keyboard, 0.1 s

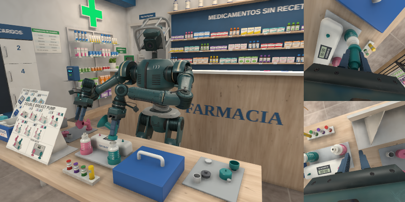R -427 331 1003, -22 90 -37, -86 0 52, 28. L -193 350 833, -22 96 -19, -21 -24 -95, 27. Base. Camera 522, 0 23 97, 100 2 0

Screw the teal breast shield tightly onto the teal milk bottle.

L> d1 f4 w1 j1 x27
